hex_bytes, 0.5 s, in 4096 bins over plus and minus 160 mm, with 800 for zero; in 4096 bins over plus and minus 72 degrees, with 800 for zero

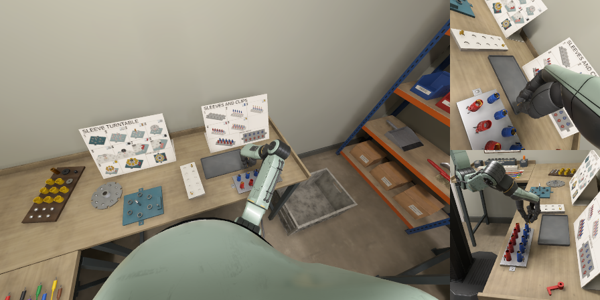R 122 761 503, 6 99 9, -75 -2 66, 0, tips 19 47 149, 31 62 151, 8 63 150, -13 49 74. Base. Head -17 52. Camera 884, 0 79 62, 100 0 0

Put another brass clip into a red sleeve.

44B28193886A6A2ABCFFF800800800800800800800800800800800800800800800800800
